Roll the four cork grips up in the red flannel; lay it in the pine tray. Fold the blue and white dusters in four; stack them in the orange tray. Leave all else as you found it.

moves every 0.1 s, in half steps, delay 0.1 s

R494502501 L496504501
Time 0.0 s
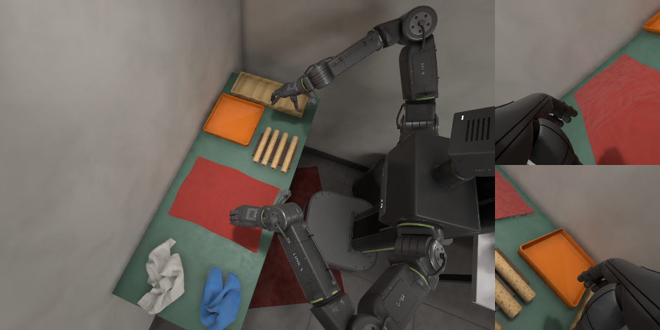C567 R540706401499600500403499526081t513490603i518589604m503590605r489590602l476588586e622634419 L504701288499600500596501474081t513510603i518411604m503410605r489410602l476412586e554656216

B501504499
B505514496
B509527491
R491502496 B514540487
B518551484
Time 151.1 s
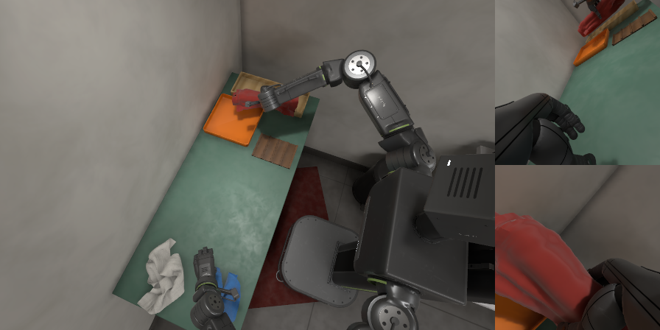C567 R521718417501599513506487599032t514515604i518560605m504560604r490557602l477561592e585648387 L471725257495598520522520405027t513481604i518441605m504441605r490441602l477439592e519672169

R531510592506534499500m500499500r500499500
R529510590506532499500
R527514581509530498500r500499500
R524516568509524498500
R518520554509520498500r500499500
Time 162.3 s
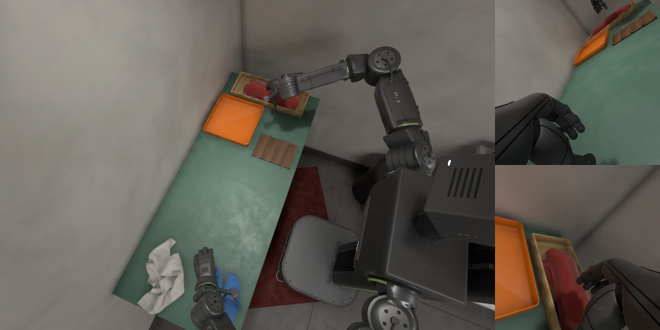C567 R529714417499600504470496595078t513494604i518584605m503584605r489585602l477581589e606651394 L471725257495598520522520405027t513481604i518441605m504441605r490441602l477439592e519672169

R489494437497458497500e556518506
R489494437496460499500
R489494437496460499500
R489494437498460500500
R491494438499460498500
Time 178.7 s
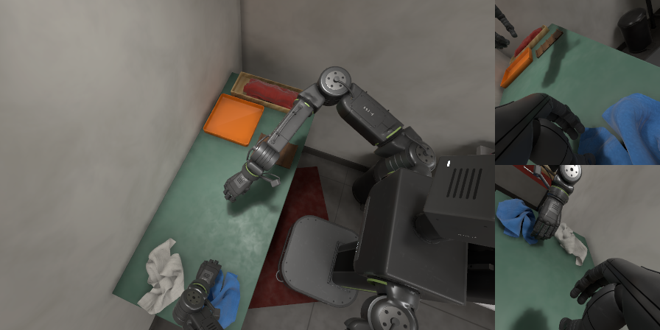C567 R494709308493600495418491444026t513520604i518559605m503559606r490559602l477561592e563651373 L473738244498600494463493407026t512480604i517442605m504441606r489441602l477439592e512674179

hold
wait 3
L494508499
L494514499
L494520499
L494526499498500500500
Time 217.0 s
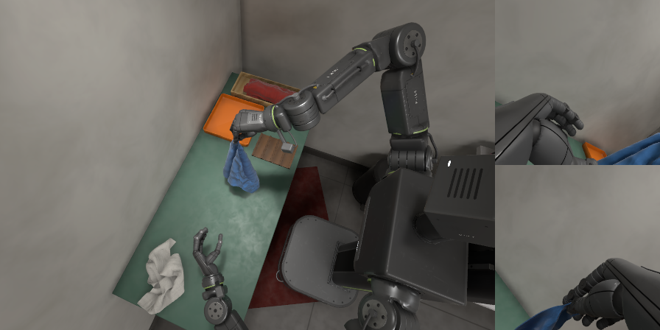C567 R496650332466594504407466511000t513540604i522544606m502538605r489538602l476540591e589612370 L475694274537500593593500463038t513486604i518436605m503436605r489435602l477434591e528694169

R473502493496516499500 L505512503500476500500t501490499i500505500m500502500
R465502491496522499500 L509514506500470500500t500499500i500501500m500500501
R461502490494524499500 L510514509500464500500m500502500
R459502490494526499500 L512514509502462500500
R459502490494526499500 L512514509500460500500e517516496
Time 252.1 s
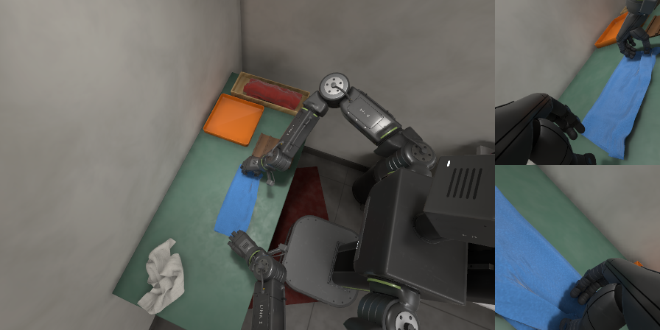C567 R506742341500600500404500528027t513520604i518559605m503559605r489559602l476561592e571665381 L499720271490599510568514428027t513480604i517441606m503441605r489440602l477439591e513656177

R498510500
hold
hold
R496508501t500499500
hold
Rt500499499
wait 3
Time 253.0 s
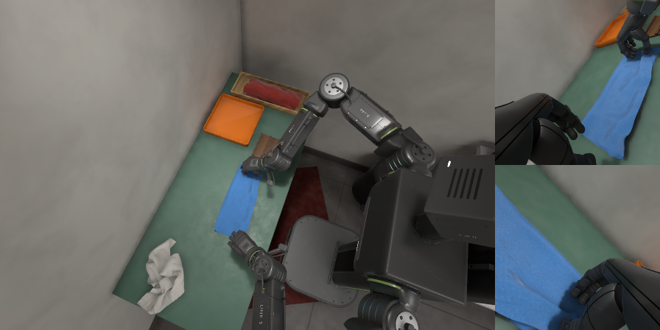C567 R506743341500600500404500528027t512520604i518559605m503559605r489559602l476561592e571665381 L499720271490599510568514428027t513480604i517441606m503441605r489440602l477439591e513656177

Rt500498500i500501500m500501500r500501500l501502500
R498506500t500492500i500507500m500507500r500507500l501507500
Rt501486500i500510500m500510500r500510500l500510500
R500508498t501485500l500508500
R502508499500502500500t501488500
R505506497t500492500
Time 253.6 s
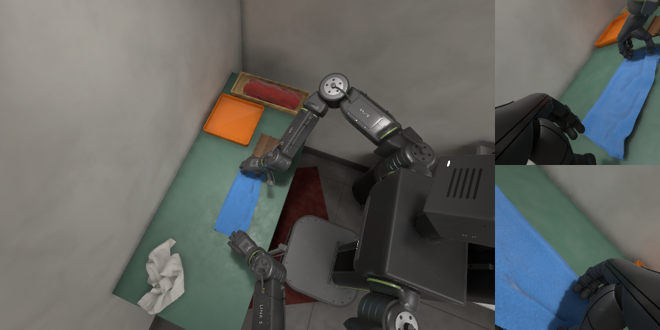C567 R506743341500600500404500528047t513509604i518568605m503568605r489569602l477571592e571665381 L499720271490599510568514428027t513480604i517441606m503441605r489440602l477439591e513656177

R505506497
R505508497m501502500
R505508497t500498500
Rt500504501i500498500m500499500r500496500l500495500
R502506499t500510500i500495500m500497500r500494500l500494500
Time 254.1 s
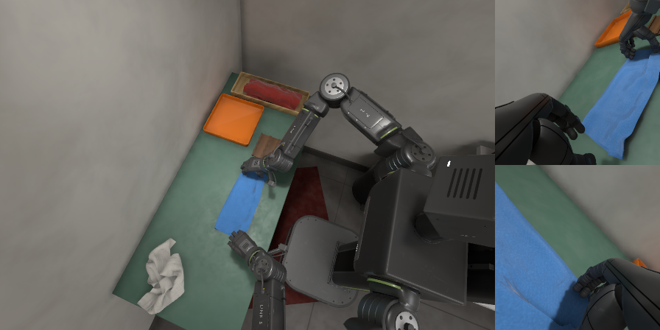C567 R508743341500600500404500529051t513506604i518569605m504569605r489569602l477571592e572665382 L499720271490599510568514428027t513480604i517441606m503441605r489440602l477439591e513656177

Rt500514500i500493500m500496500l500495500
Rt500511500m500496500r500496500l500496500
Ri500496500m500496500r500495500l500495500
R496508501m500496500r500494500l500494500
Rt500502500i500498500m500496500r500495500l500495500
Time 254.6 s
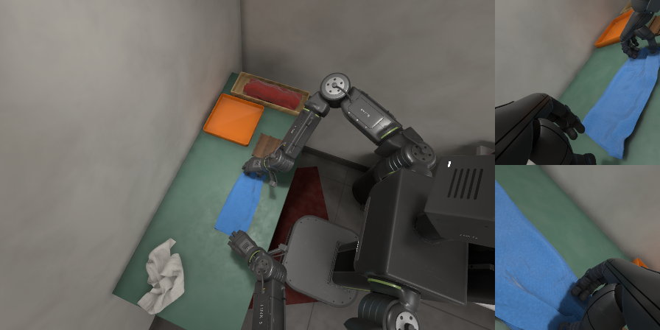C567 R508743340500600499404500529034t513516605i518561605m504564605r489561602l477562592e572665382 L499720271490599510568514428027t513480604i517441606m503441605r489440602l477439591e513656177

Rr500496500l500496500
Rm500498500r500497500
Ri500499500m500498500l500498500
Rr500498500
R496502499500500500500t500504500i500497500m500498500
R496494499t501509498i500495499m500497499l500499500
R498484501501498502500r500499500l500498500
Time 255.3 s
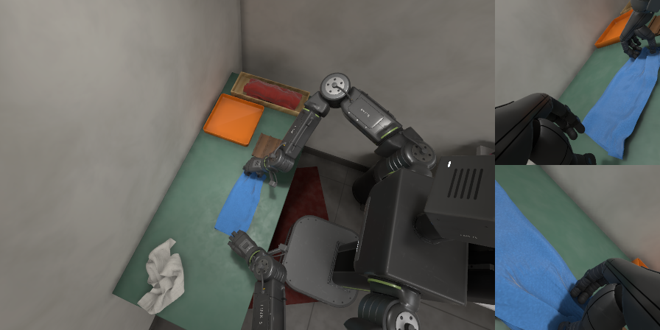C567 R508743340500600499404501529030t513516605i518559605m504559605r489554602l477556592e572665382 L499720271490599510568514428027t513480604i517441606m503441605r489440602l477439591e513656177

R503466505503494505500t500505499m500498500r500498500l500498500
R508452508504488507500t500500501l500498500
R518444513504480509500t499498501i500501501
R523442514503474513500t499495501i500505501m500504501r500508500l501507500
R525446516503472513500e597464542
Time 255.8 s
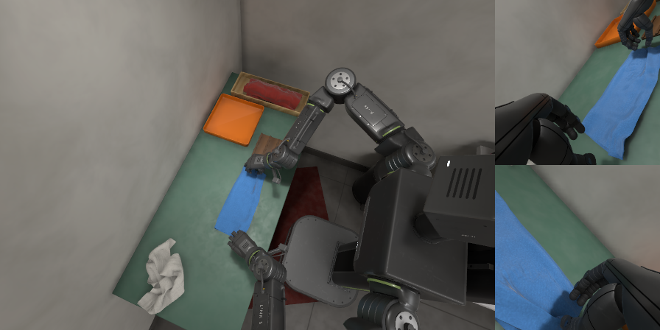C567 R510735342497600501403497524021t513523604i518555605m504556605r489552602l477554592e577662385 L499720271490599510568514428027t513480604i517441606m503441605r489440602l477439591e513656177

R518462511501480511500l500507500
Rt500499500
hold
hold
R497504497500498502500t500502500i500498500m500498500r500499500l500499500 L495506511502506500500t500498500i500503500m500502500r500502500l500502500
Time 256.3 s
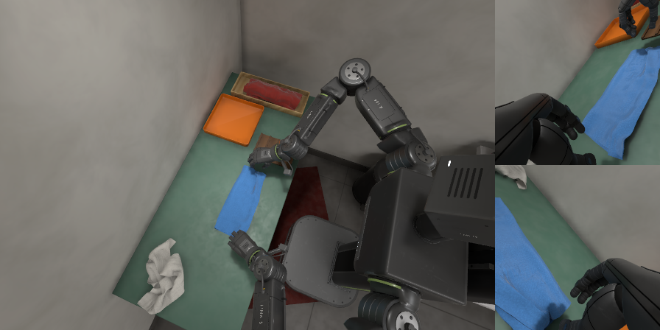C567 R514728344490599501401490511029t512519604i518560605m504560606r489560602l477562592e585658389 L499720271490599510568514428027t513480604i517441606m503441605r489440602l477439591e513656177

R499504496501498504500t500505500i500495500m500494500r500495500l500496500 L496506526502512500500t500495500i500506500m500505500r500506500l500505500
R503506495500496508500i500495500 L494510550504522501500t500495500i500506500l500505500
R505506495501496511500t500504500i500494500m500494500r500495500l500495500 L494512566506528501500t500495500i500506500m500505500r500506500l500505500
R505506495501494513500t500504500i500494500m500494500r500495500l500495500 L493514579506534501500t500496500i500506500m500505500r500506500l500505500
R505506495501492515500i500494500m500494500r500495500l500494500 L494514583507536504500t500496500i500506500m500505500r500506500l500505500e464488580
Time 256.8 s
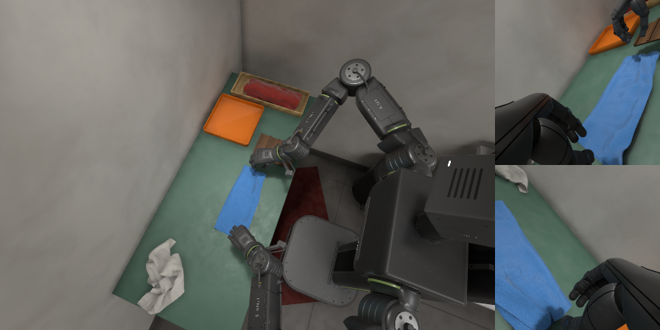C567 R514728343486599501401486509018t512524604i518554605m504554606r489555602l477558592e587659390 L498721278491599513561516422015t513475605i517448606m503446605r489447602l477445591e510656182

R506506493501492515500t500504500i500494500m500494499r500495500l500494499 L492512584507536504500t500496500i500507500m500505500r500506500l500504500
R506508493501492515500t500504500i500494500m500494499r500495500l500494499 L492512584507536504500t500495500i500507499m500505500r500506500l500504500
R506508493501494513500t500504500i500494500m500494500r500495500l500494500 L492512584508536502500t500495500i500505499m500505500r500506500l500504500
R506508493501494513500t500504500i500495499m500495500r500495500 L492514584508536502500t500495500m500505500l500505500
R508508494501494515500t500504500i500496499r500495500l501495500 L493514585508536502500t500495500m500504500l500505500
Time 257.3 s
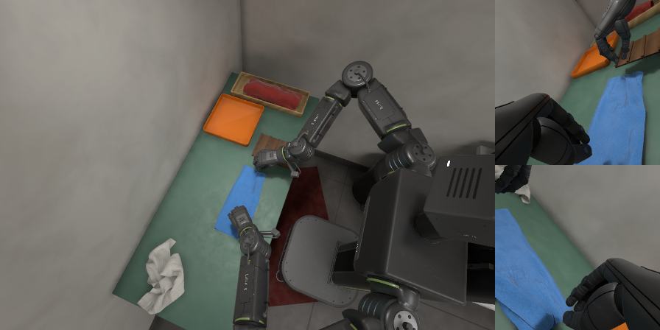C567 R516728342476597501403476504003t513529604i518545606m504545605r489547602l476549592e591663391 L498723295493598519539520410000t513469605i517458605m503454605r489456603l476452591e503655196

R505508495501492515500t500505500 L493514585507536504500t500497499i500502499m500501499
R503510495501494515500t500505500 L494518583507534504500t500492497i500505498m500502499
R501512496501494513500t500502499 L496522582506532501500
R498516493501494511500t501507497i499495498m500498499 L499528580506528501500t501495499i500503499
R493520494500496510500t501505498i499496499m500499499 L501534579506526499500t501496499
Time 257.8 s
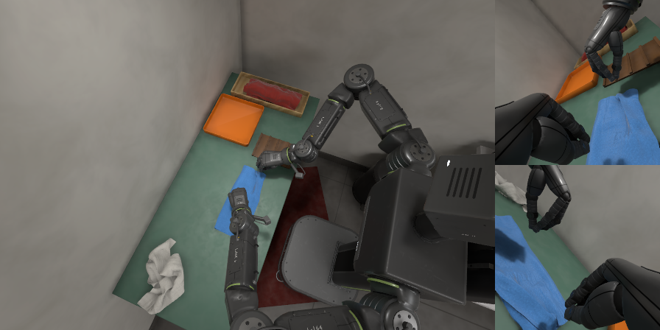C567 R517729341466594500406466500000t512534605i518543606m504542605r489543602l477544592e595667392 L497725313496597525515525404000t512465604i518458605m503458605r489458603l476457591e500653214

R493522494500496508500 L502538577504524499500
R491522496500496510500 L502540575504524499500
R491522496500496510500m500499500 L502540575504524501500
R491522496500496510500i500497499 L504540577504524501500
R491522494500496508500 L504540577504524501500
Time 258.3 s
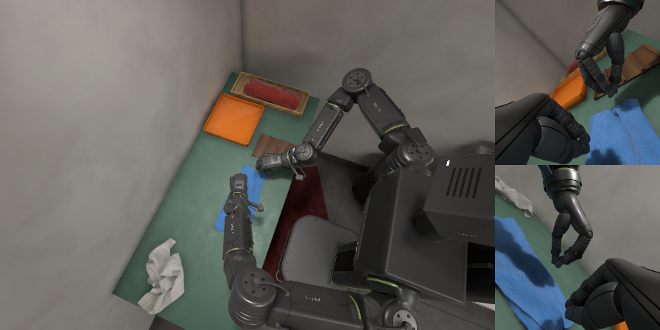C567 R516733340459591499409459497000t512534604i517542605m504541605r489542602l477544592e596672392 L498732329502596528497528404000t513465604i518457606m503458605r489458603l476457591e501655234

R491522494500496508500e528508505 L504538575504522499500e530532594
R493520496500498508500 L503534565504520501500e526536577
R493516496501498506500 L500528549504516501500e522532555
L499518531
hold
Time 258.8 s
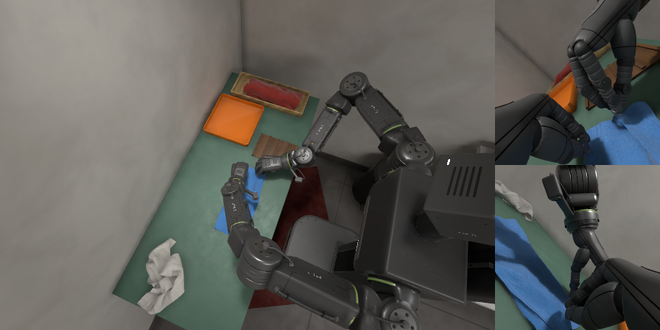C567 R515736339454589498411454495000t512534604i517542605m504541605r489542602l477544592e595675391 L499739343506595529482530406000t513465604i518457606m503458605r489458603l476457591e506663251

L497504505
hold
hold
hold
L498508501
L498510501
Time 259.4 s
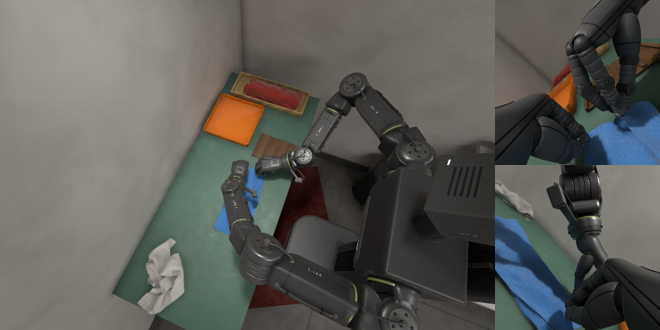C567 R515737339453588498412453495000t512534604i517542605m504541605r489542602l477544592e595676391 L500740345506595530480531407000t513465604i518457606m503458605r489458603l476457591e506665253

Rt500504499 L497510503
L497510503
L497510503
Ri500498499 L497510503
L497510503t501492497i499507497m500502499r500504500l501504500
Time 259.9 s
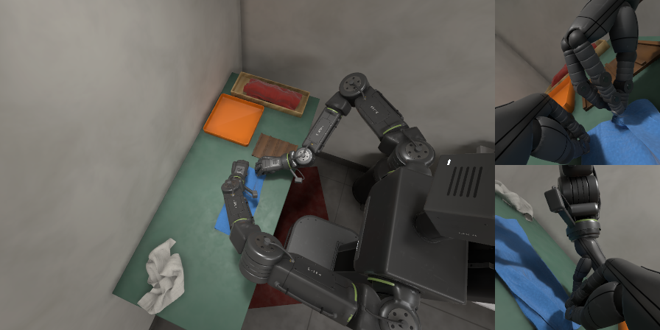C567 R515737339453588498412453495000t512534604i517542605m504541605r489542602l477544592e595676391 L500742345506595530480530407000t513465604i518457606m503458605r489458603l476457591e507666253

L498510501t501488496i499509497m501503499
L498510501
Lt502489496l500501500
L497510503t502489495i498509496m500503498
L497510503m500504498
